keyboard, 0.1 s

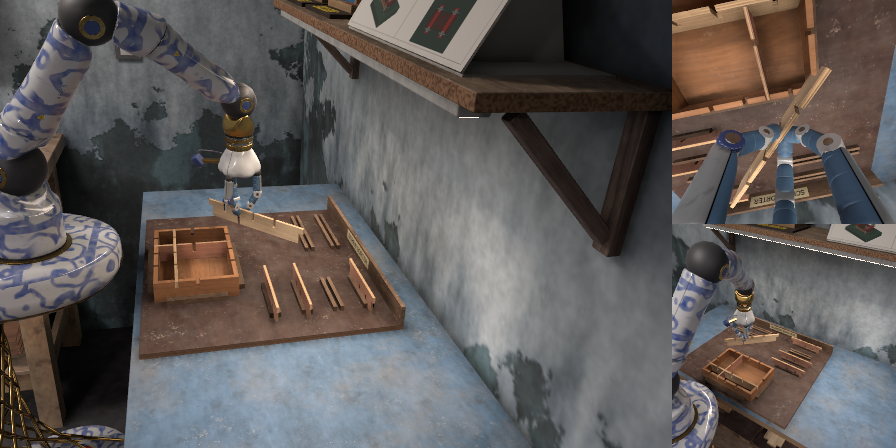R -190 534 1223, -1 100 7, 43 -6 90, 0, tips 0 -12 146, 5 4 145, -5 4 146. Base. Camera 666, 2 42 91, 100 -6 0

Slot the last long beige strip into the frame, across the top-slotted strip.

> a15 s7 e9 j1 z28
